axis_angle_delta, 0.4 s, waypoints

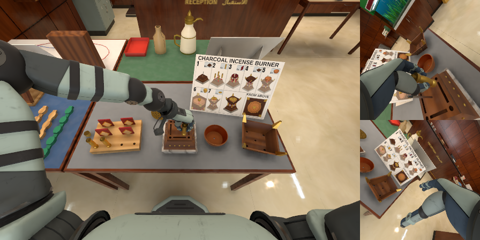R 305 -473 418, 0 0 -100, 100 0 0, 81, tips 13 -11 103, 20 89 104, 5 90 105, -9 34 55. L 420 -18 167, 0 1 -100, -17 99 0, 13, tips 13 -26 104, 20 -51 105, 5 -52 105, -9 -35 47. Base. Head 0 55. Camera 125 -2 658, 57 0 -82, 0 -100 0

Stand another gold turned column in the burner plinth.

right position: 0.0 0.1 0.0; rotation: -0.95 -0.08 0.30 0.1; thumb: 0.0 0.0 0.0; index: 0.0 0.0 0.0; middle: 0.0 0.0 0.0; ring: 0.0 0.0 0.0
left position: 0.2 -2.3 -1.8; rotation: -0.81 -0.57 0.12 0.4; gripper: 0.0; thumb: 0.2 -1.7 -0.6; index: -0.2 0.8 -0.3; middle: 0.0 0.8 -0.4; ring: 0.0 0.0 0.1
base: 0.0 0.0 0.0
head: -0.1 0.0
